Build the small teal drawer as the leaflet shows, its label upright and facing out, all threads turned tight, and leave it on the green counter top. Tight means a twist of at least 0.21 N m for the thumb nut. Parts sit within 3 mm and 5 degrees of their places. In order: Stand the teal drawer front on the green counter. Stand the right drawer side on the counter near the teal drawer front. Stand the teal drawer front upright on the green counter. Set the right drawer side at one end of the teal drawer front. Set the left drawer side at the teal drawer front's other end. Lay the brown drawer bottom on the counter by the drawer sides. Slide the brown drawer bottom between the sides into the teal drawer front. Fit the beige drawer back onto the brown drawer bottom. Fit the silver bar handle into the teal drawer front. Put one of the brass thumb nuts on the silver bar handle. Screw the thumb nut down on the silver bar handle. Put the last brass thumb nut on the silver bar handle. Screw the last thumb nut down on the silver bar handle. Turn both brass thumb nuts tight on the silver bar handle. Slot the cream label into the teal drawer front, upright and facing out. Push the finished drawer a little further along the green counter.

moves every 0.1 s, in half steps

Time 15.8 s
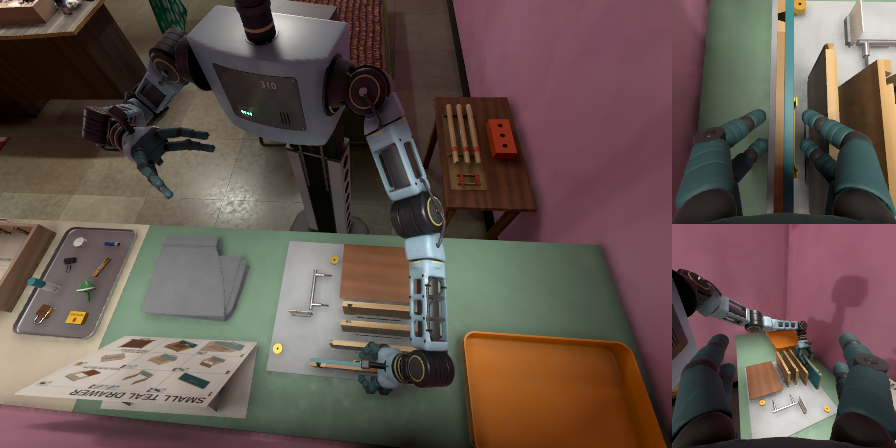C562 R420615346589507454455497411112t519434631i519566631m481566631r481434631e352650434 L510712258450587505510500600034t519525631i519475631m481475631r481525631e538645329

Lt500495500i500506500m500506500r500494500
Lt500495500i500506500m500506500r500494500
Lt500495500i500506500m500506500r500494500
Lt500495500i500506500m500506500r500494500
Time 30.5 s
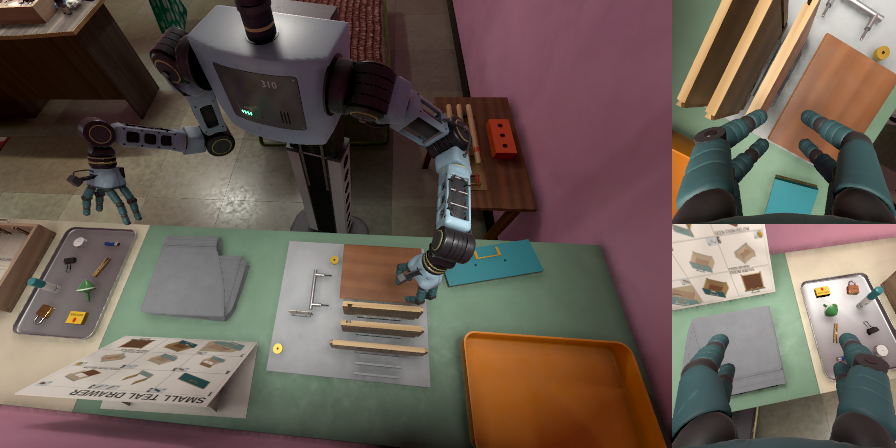C562 R336674355483577438404500526112t519434631i519566631m481566631r481434631e397675424 L538700305473596490467501594034t519525631i519475631m481475631r481525631e567650386

L473498498501538498500
hold
hold
hold
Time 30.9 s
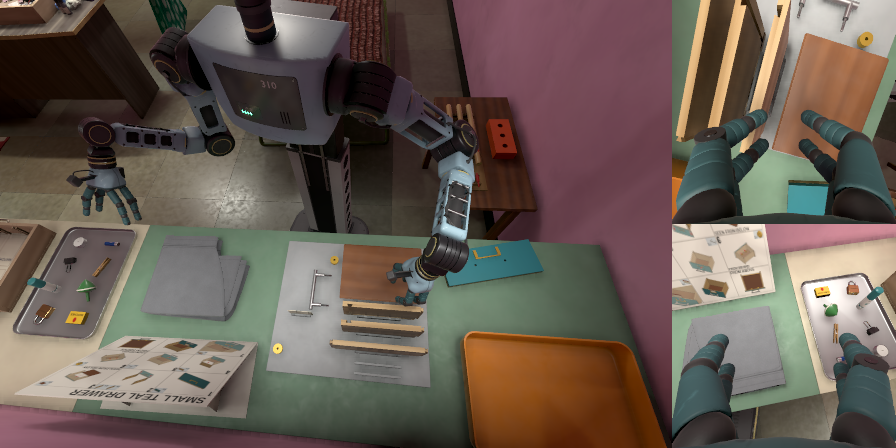C562 R336674355483577438404500526112t519434631i519566631m481566631r481434631e397675424 L535700304472596495483500599034t519525631i519475631m481475631r481525631e568649381

hold
L477500499498528499500
L459500497500554497500
L441500495500576494500
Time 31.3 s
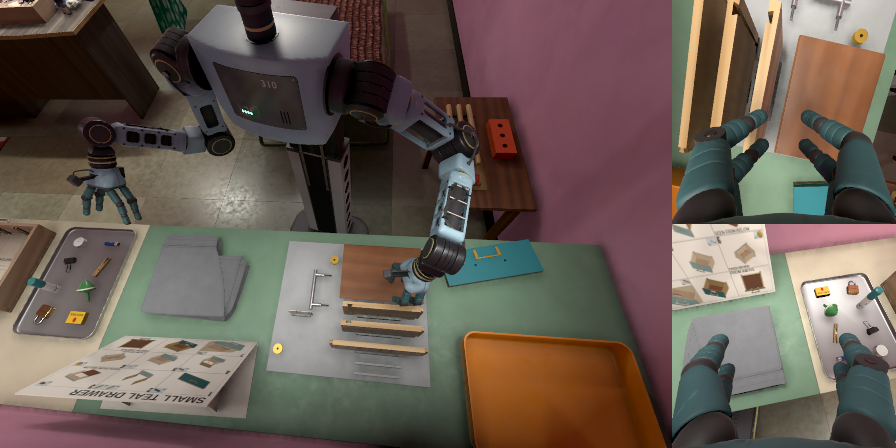C562 R336674355483577438404500526112t519434631i519566631m481566631r481434631e397675424 L532700304473596498495501600034t519525631i519475631m481475631r481525631e569648378

L437498494500582494500
L436498496498584493500
L436498496497584495500
L436498496497584495500
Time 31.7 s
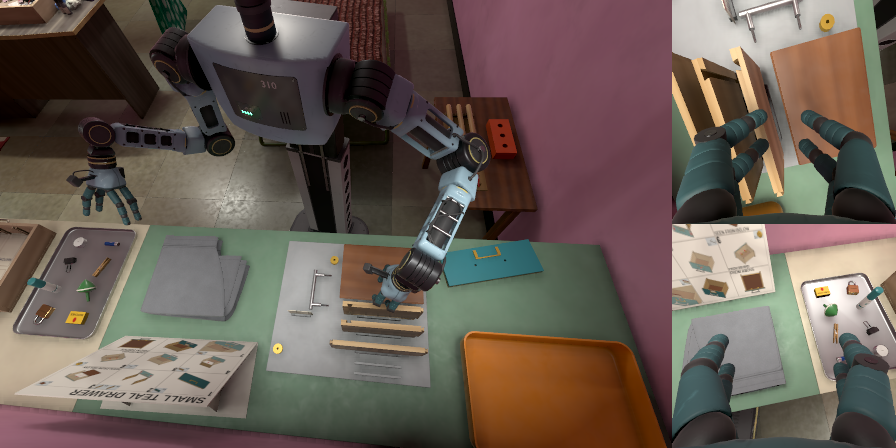C562 R336674355483577438404500526112t519434631i519566631m481566631r481434631e397675424 L521700303478597509541500591034t519525631i519475631m481475631r481525631e569644365

L437498497497584495500
L436498496495584496500
L436498496494584498500
L436498496494584498500
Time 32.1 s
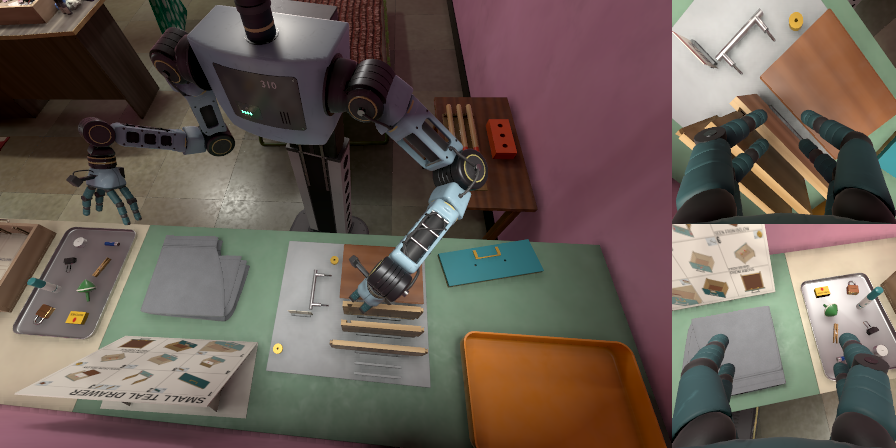C562 R336674355483577438404500526112t519434631i519566631m481566631r481434631e397675424 L511700302488598516579500561034t519525631i519475631m481475631r481525631e565645354

L436498496494584498500
L434498497494584498500
L434498497493584499500
L434498497494584500500
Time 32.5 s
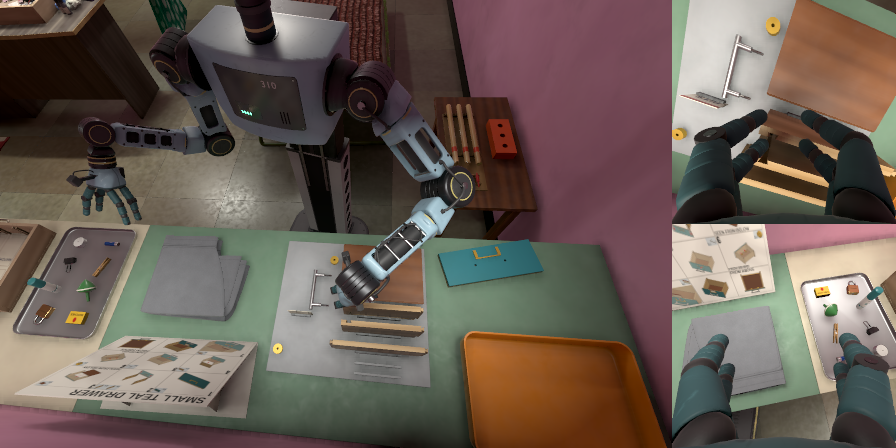C562 R335674355483577438404500526112t519434631i519566631m481566631r481434631e397675424 L501700301497599516598500517034t519525631i519475631m481475631r481525631e557648346

L436500496493584502500
L437500497493584502500
L437498497493584502500
L436498499495584503500
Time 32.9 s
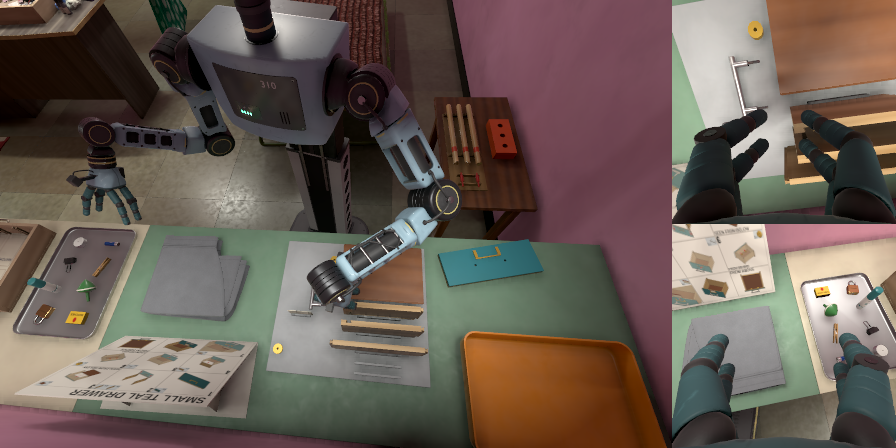C562 R335674355483577438404500526112t519434631i519566631m481566631r481434631e397675424 L490700300504599512595500469034t519525631i519475631m481475631r481525631e549649340

L436498499495584503500
L436500499493584505500
L437500497495584506500
L437500497495584506500
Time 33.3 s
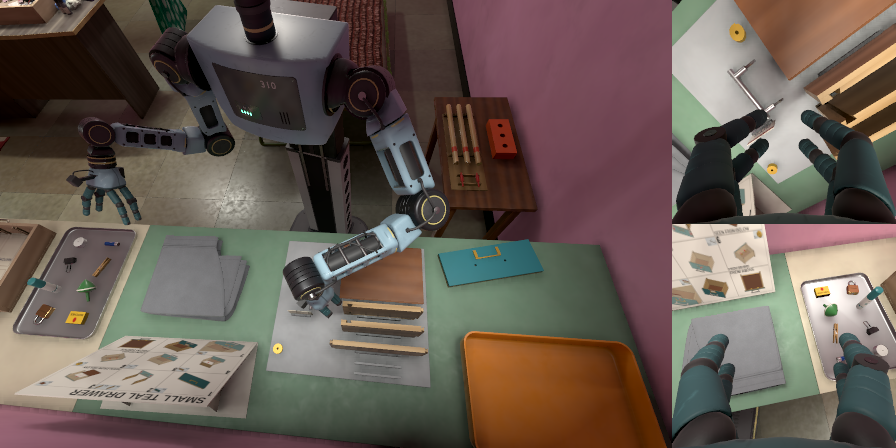C562 R335674355483577438404500526112t519434631i519566631m481566631r481434631e397675424 L480701299506600507570501429034t519525631i519475631m481475631r481525631e542650335

L437498497496584507500
L437498497496584507500
L437498497496584507500
L439500498496584507500
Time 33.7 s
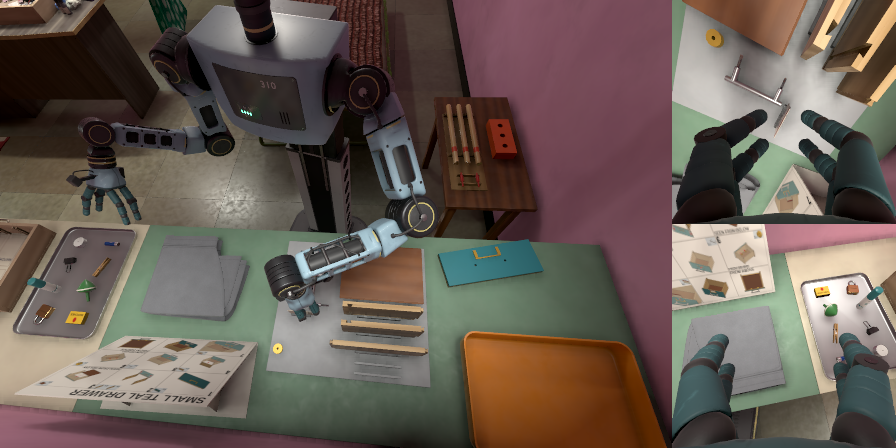C562 R335674355483577438404500526112t519434631i519566631m481566631r481434631e397675424 L469701298505600503529501404034t519525631i519475631m481475631r481525631e535649331

L440500497499582507500
L443500496499578507500
L449498496499572507500
L457498498500558506500
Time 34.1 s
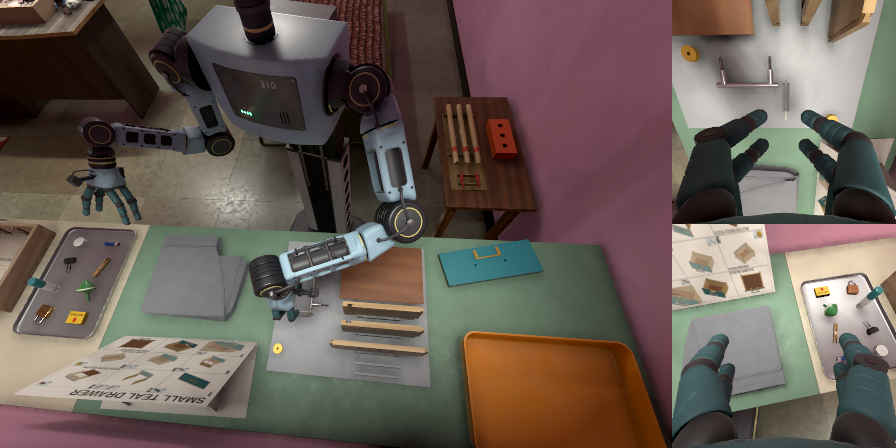C562 R335674355483577438404500526112t519434631i519566631m481566631r481434631e397675424 L459701297502600501483501401034t519525631i519475631m481475631r481525631e528648327

L469498500499544504500
L482498500500526503500
hold
hold
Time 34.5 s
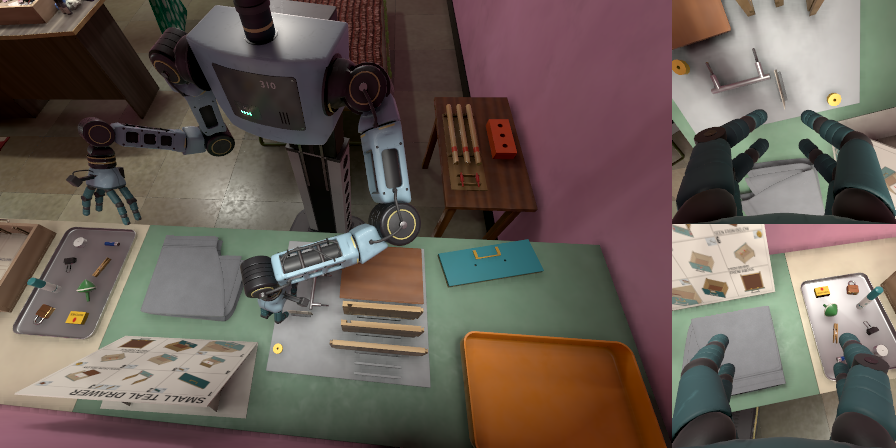C562 R335674355483577438404500526112t519434631i519566631m481566631r481434631e397675424 L455701297500600501465501406034t519525631i519475631m481475631r481525631e525647326

L502500501
hold
hold
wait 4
B500503503
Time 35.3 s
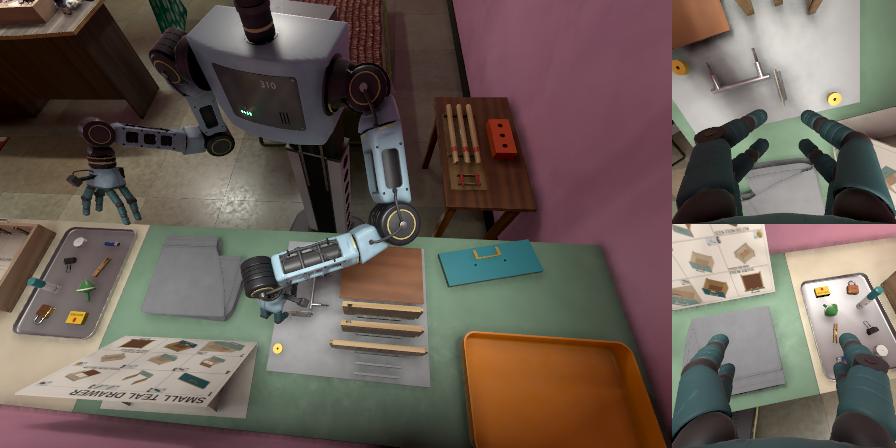C562 R335674355483577438403500526112t519434631i519566631m481566631r481434631e397675424 L455701297500600501464501407034t519525631i519475631m481475631r481525631e525647326

B498513510
L504500501 B496527520
L511500499 B494540530
B492550538
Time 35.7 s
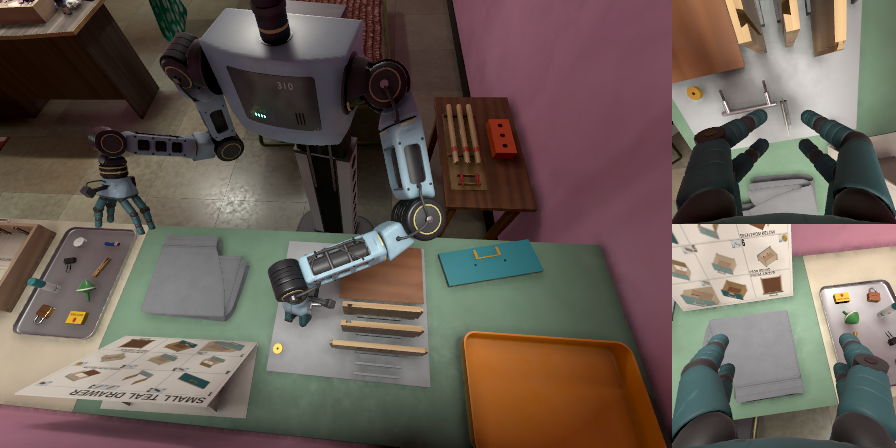C562 R351674345488577437402500520112t519434631i519566631m481566631r481434631e407675419 L475701294501600501470501404034t519525631i519475631m481475631r481525631e540647328

B491557543
B490560545
B490558544
B491553541
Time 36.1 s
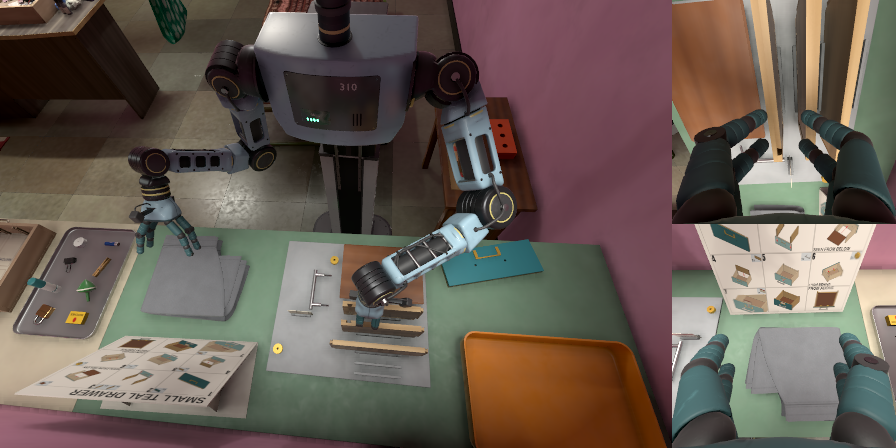C562 R388673326495577436400500507112t519434631i519566631m481566631r481434631e432675407 L517701292500600501483501401034t519525631i519475631m481475631r481525631e575647334

B493545535
B495533526
B497519515
hold
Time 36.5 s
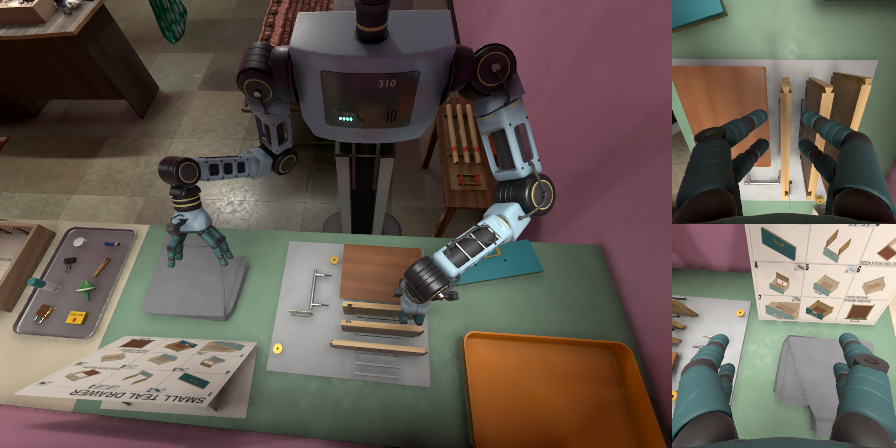C562 R407673319499577436400499500112t519434631i519566631m481566631r481434631e447675402 L538701294499600501490501401034t519525631i519475631m481475631r481525631e596647340

hold
hold
hold
hold
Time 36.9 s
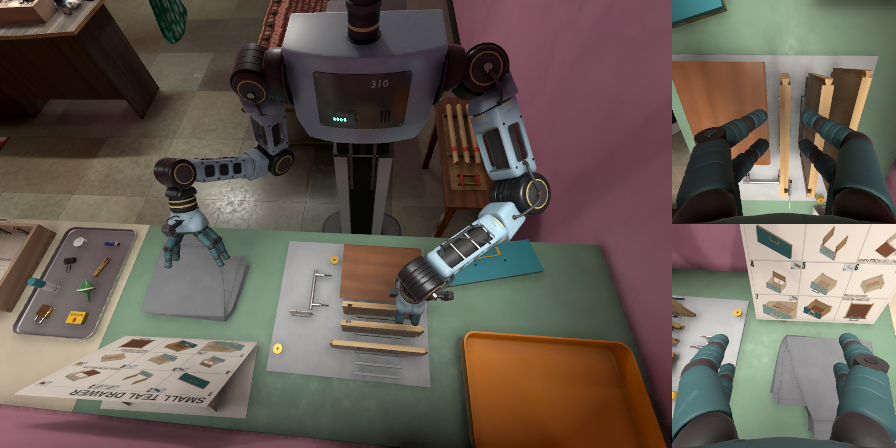C562 R404674319500577436400500500112t519434631i519566631m481566631r481434631e447675402 L535701294500600501490501401034t519525631i519475631m481475631r481525631e596647340

hold
hold
hold
hold
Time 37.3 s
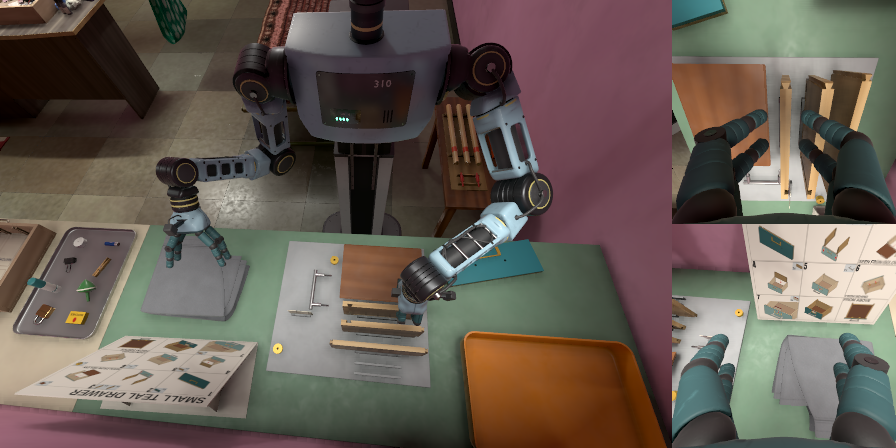C562 R405674319500577436400500500112t519434631i519566631m481566631r481434631e447675402 L536701294500600501490501401034t519525631i519475631m481475631r481525631e596647340

hold
hold
hold
hold
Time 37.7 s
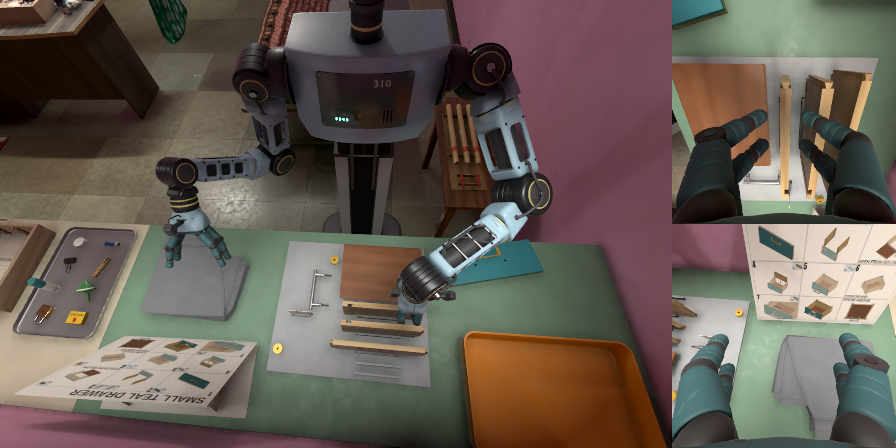C562 R405674319500577436400500500112t519434631i519566631m481566631r481434631e447675402 L536701294500600501490501401034t519525631i519475631m481475631r481525631e596647340

hold
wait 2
L502516501
L503532500
L503544500
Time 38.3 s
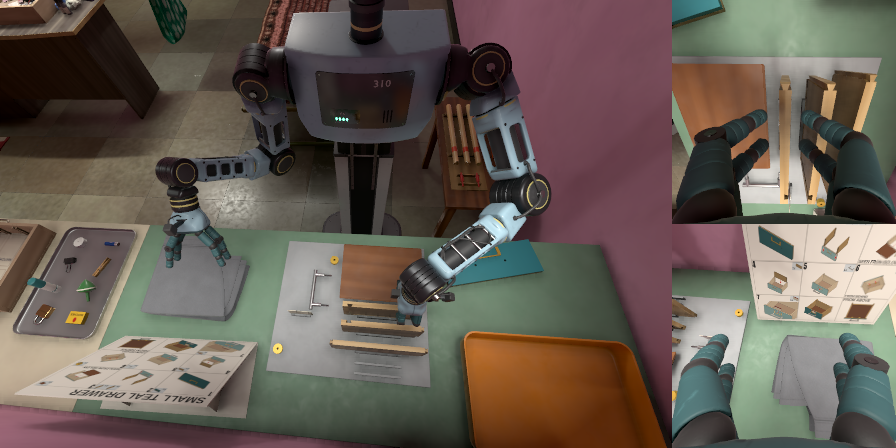C562 R405674319500577436400500500112t519434631i519566631m481566631r481434631e447675402 L536704293500600501490501401034t519525631i519475631m481475631r481525631e596647341

L503546500
L503544500
L502538501
L502526501
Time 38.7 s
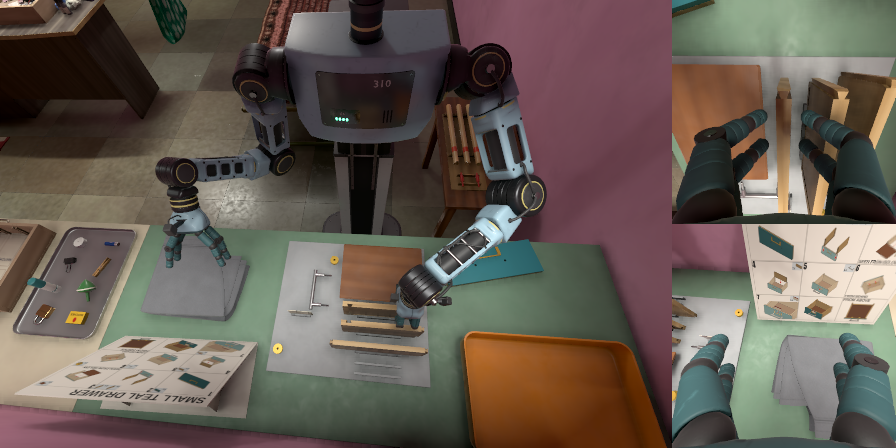C562 R405674319500577436400500500112t519434631i519566631m481566631r481434631e447675402 L536711293500600501490501401034t519525631i519475631m481475631r481525631e595649342

hold
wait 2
L500500503
hold
Lt500496501i500505500m500505500r500495500
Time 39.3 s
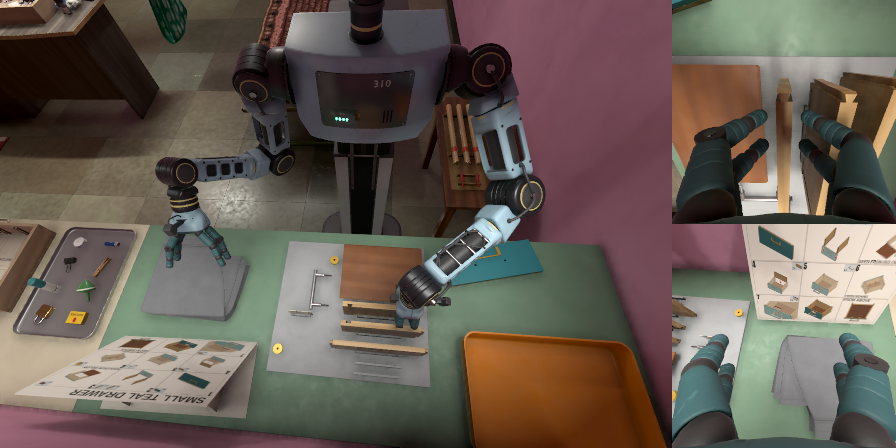C562 R405674319500577436400500500112t519434631i519566631m481566631r481434631e447675402 L536712293500600501490501401034t519525631i519475631m481475631r481525631e595650342

hold
Lt500496500i500505500m500505500r500495500
Lt500494500i500505500m500505500r500495500
Lt500494500i500505500m500505500r500495500
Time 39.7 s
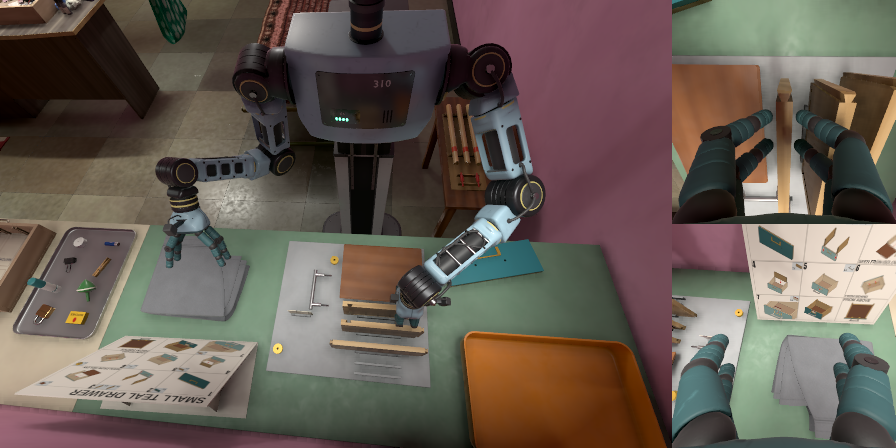C562 R405674319500577436400500500112t519434631i519566631m481566631r481434631e447675402 L536712293500600501490501401021t519519631i519481631m481481631r481519631e595650342

Lt500495500i500505500m500505500r500495500
Lt500494500i500505500m500505500r500495500
Lt500494500i500505500m500505500r500495500
Lt500494500i500505500m500505500r500495500
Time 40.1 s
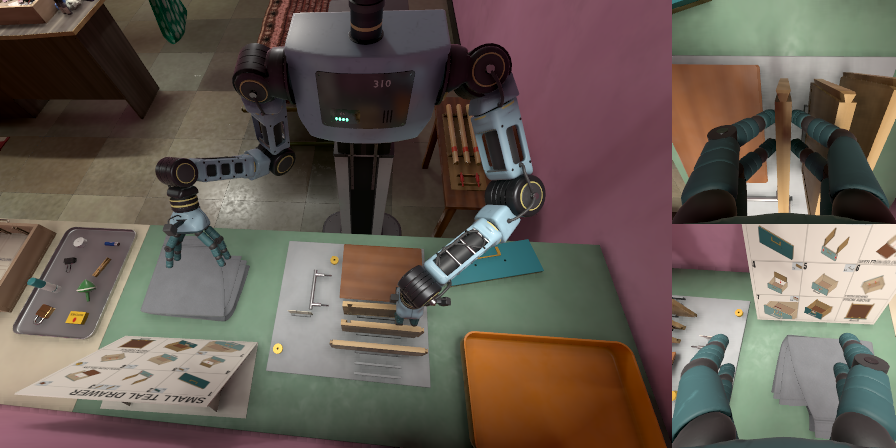C562 R405674319500577436400500500112t519434631i519566631m481566631r481434631e447675402 L536712293500600501490501401011t519513632i519485632m481486631r481514631e595650342

Lt500498500i500501500m500501500r500499500
Lt500489495i500516493m500516493r500485493
Lt500480488i500531482m500530482r500471483
Lt500474483i500539473m500538473r500463474
Lm500537474
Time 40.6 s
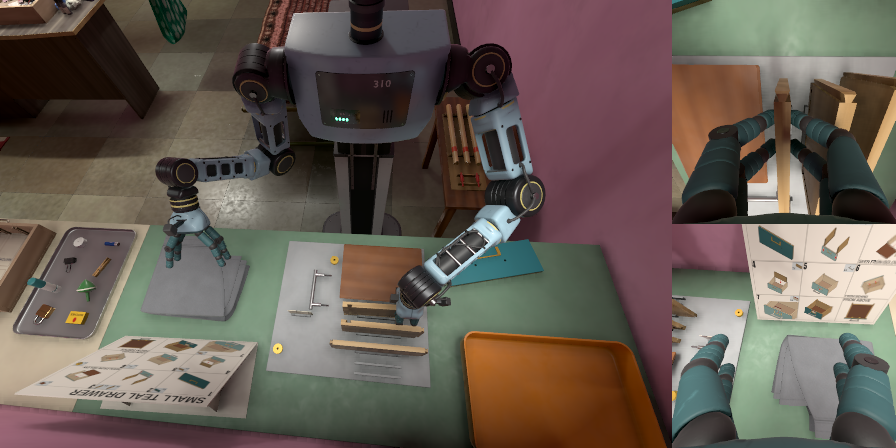C562 R405674319500577436400500500112t519434631i519566631m481566631r481434631e447675402 L536712293500600501489501401007t519511630i519487631m481488631r481511630e595650342

L502484501t500475486r500465476
L502462501
L502428501t500476486
L502394501
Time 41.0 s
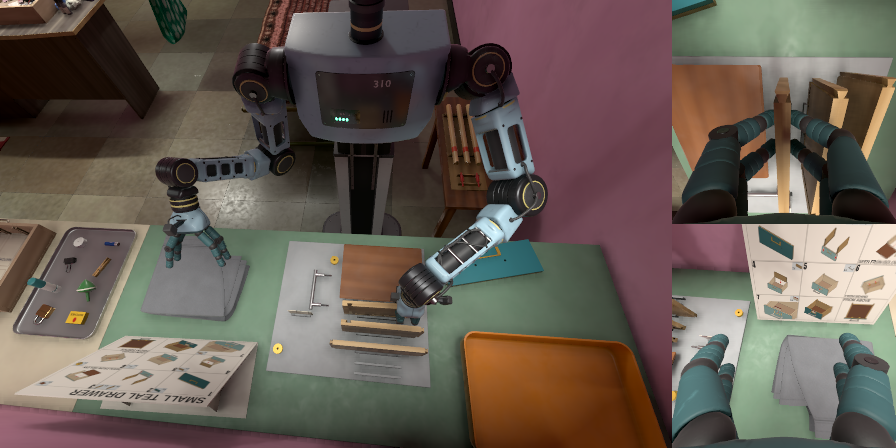C562 R405674319500577436400500500112t519434631i519566631m481566631r481434631e447675402 L536708293500600501489501401007t519510630i519487631m481488631r481511630e596648341

L502366501
L500352503
L499356502
L500372503e507442467
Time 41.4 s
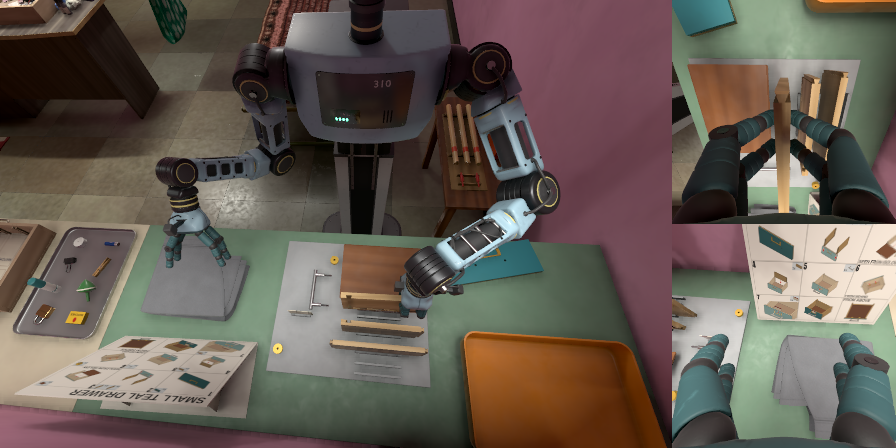C562 R405674319500577436400500500112t519434631i519566631m481566631r481434631e447675402 L536685293500600500490500401007t519510630i519487631m481488631r481511630e598642337

L502406501e509444471
L502444501e508458481
hold
hold
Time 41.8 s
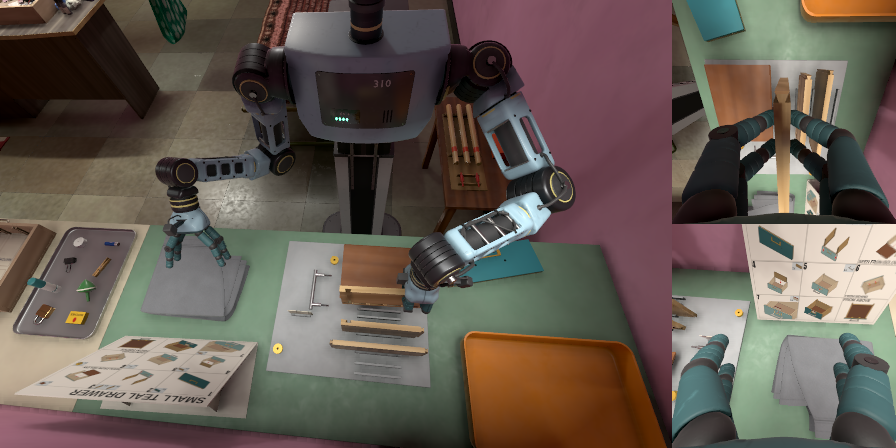C562 R405674319500577436400500500112t519434631i519566631m481566631r481434631e447674402 L536674293500600500490500401007t519510630i519487631m481488631r481511630e599635334

hold
hold
L509498505499488502500e510492501
L516498509499476502500e522484502
L529498512499458502500e534486510
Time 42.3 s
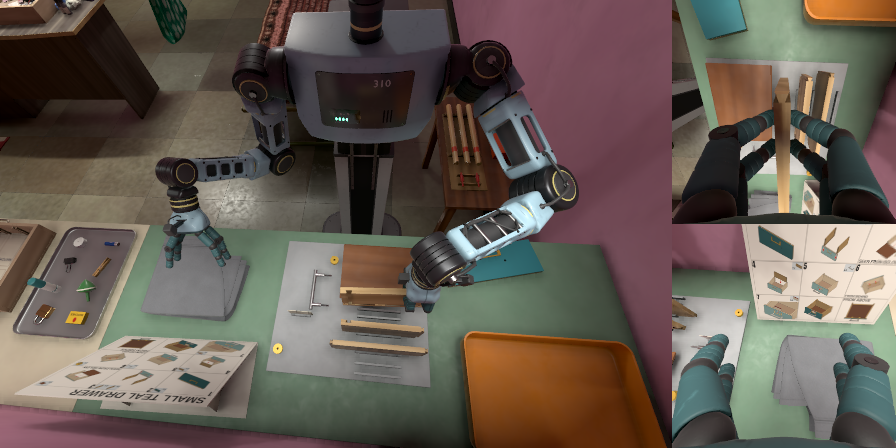C562 R405674319500577436400500500112t519434631i519566631m481566631r481434631e448675402 L537674293500600500495500400007t519510630i519487631m481488631r481511630e600634334

L538498514502444501500
L548500517502432501500
L554502519502424501500
L557502522500418500500
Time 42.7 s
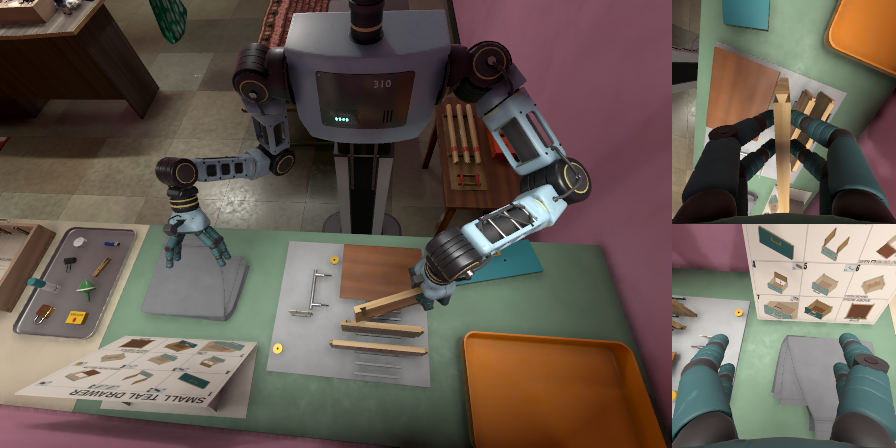C562 R405674319500577436400500500112t519434631i519566631m481566631r481434631e447675402 L544674296499600500530501405007t519510630i519487631m481488631r481511630e607634338

L559502520500416500500
L559502520500416500500
L559502520502416501500
L557500522502416501500
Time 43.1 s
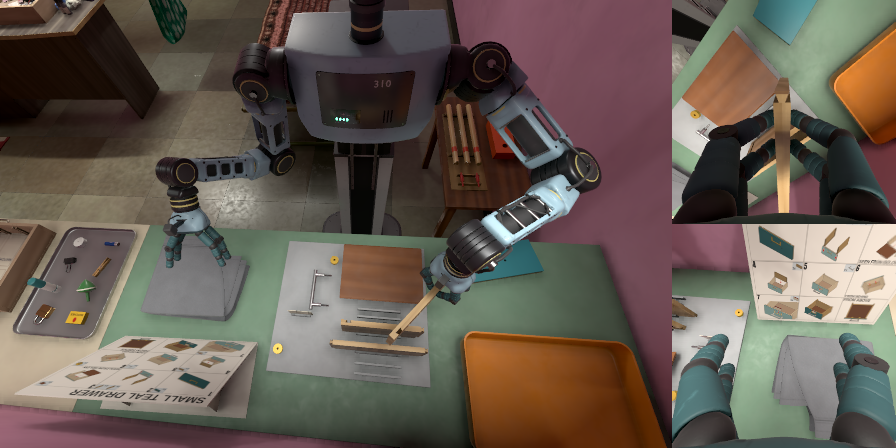C562 R405674319500577436400500500112t519434631i519566631m481566631r481434631e447675402 L554675299499600500571501429007t519510630i519487631m481488631r481511630e614634344

L557500522500416500500
L557500522500416500500
L557502522501416498500
L559502520501416498500
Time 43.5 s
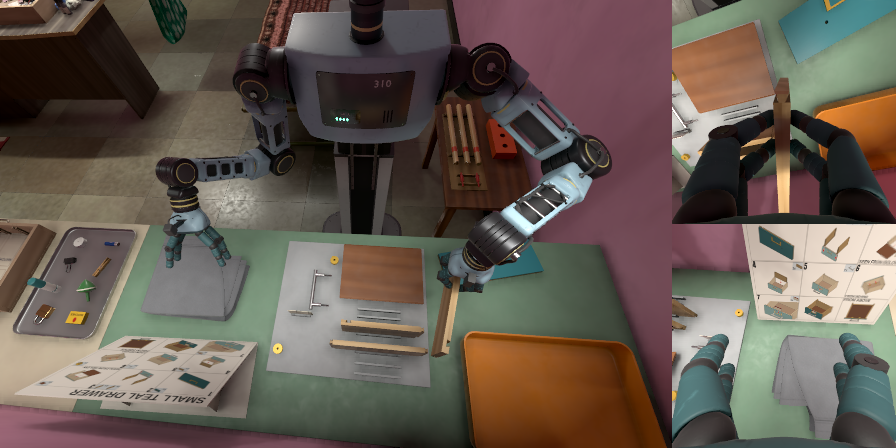C562 R405674319500577436400500500112t519434631i519566631m481566631r481434631e447675402 L563675302499600500595501470007t519510630i519487631m481488631r481511630e621633351

L557502519500416500500
L557500519500416500500
L556500521500416500500
L557500522500416500500
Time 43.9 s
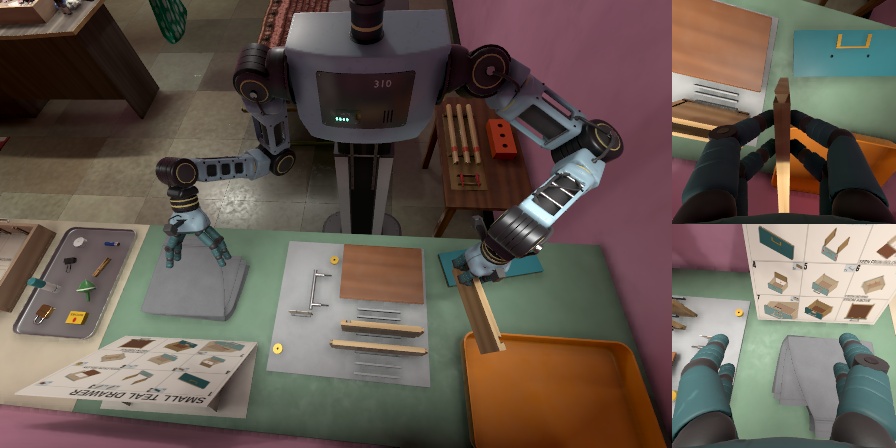C562 R405674319500577436400500500112t519434631i519566631m481566631r481434631e447675402 L573675305499600500598501518007t519510630i519487631m481488631r481511630e628630358

L557500522500416500500
L557502522500416500500
L557502522500416500500
L556500521500416497500
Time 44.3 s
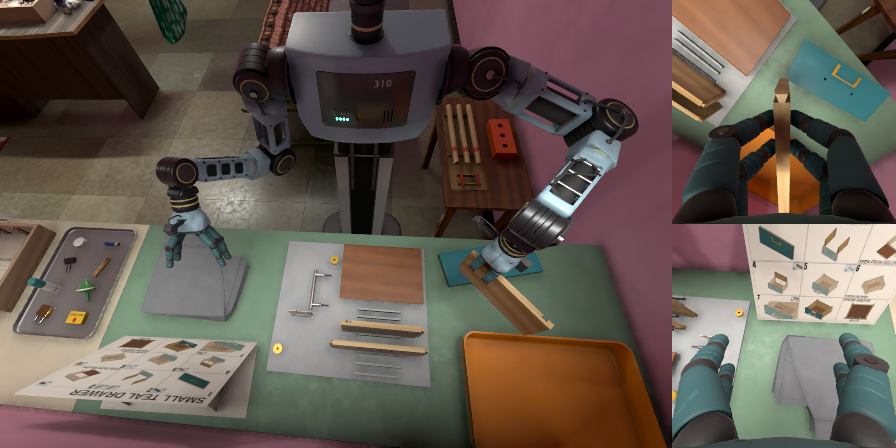C562 R405674319500577436400500500112t519434631i519566631m481566631r481434631e447675402 L582676309499600500579501562007t519510630i519487631m481488631r481511630e634624366

L556500521500416497500
L556500521500416497500
L554500519500420500500
L540498515500442500500
